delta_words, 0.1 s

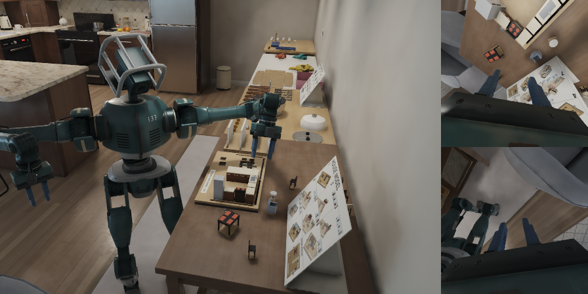R -597 667 897, 0 100 1, -72 1 -69, 33. L 168 603 1109, -14 93 -33, 95 23 23, 59. Base. Camera 855, 1 46 89, 100 -1 0

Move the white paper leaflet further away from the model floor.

L right 57 down 5 away 10 tipnear 12 cw 2 tipleft 4 close 14 B500500500
